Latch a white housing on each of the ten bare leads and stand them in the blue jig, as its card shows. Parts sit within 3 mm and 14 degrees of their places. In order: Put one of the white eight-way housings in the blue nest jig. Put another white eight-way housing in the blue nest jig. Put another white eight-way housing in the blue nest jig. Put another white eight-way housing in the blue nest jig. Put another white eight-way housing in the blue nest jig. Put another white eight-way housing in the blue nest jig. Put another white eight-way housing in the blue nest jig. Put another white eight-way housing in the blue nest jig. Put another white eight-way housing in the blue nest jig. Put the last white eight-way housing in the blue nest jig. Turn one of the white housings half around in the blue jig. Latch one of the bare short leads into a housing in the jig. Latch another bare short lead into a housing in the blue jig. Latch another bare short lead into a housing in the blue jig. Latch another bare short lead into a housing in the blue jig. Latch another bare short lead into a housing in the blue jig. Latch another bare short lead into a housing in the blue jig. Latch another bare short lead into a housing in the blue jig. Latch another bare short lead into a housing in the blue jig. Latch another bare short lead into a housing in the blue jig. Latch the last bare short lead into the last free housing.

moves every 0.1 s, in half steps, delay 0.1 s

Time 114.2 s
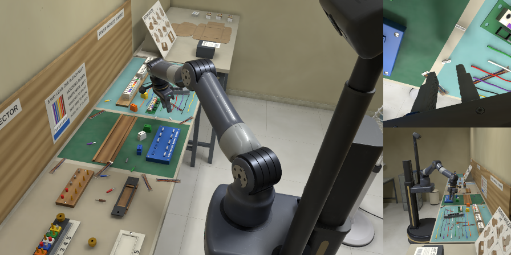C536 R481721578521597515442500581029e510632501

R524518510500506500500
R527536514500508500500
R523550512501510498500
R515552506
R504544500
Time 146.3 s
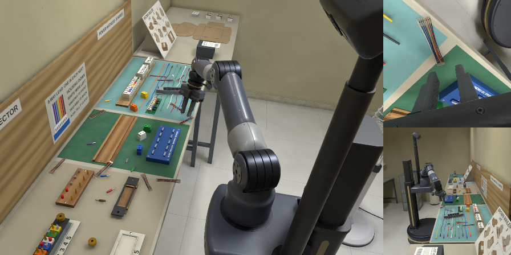C536 R499725574478594473577500436027e532640513

R488544501
R496536500
R500526500
R501516498
R501506498
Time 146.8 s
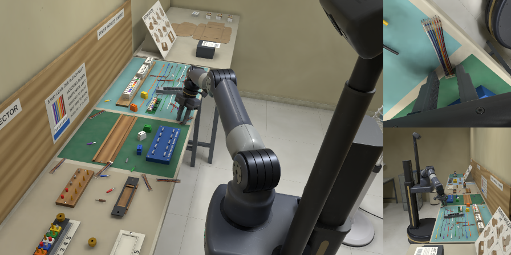C536 R497735574478594473577500436027e531646515

hold
hold
R502504496
R502502496500500500473
hold
R502502496
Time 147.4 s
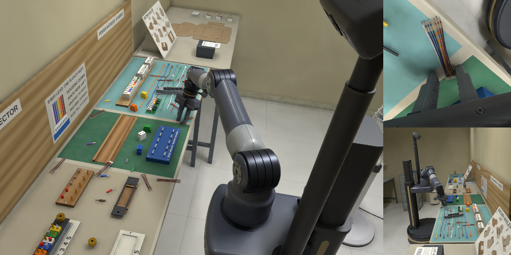C536 R497735574478594474577500436020e531646515

hold
R499498497
R500476496
R500450496499506502500
R501436494493536505500
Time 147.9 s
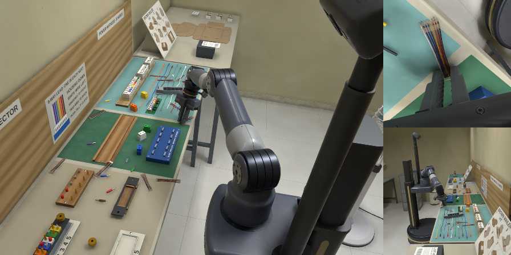C536 R497732574478594474577500436013e531642514

R500440491481568511500
R498446490470586514500
R498454490464590513500
R498460486457590514500
R495464484450588515500
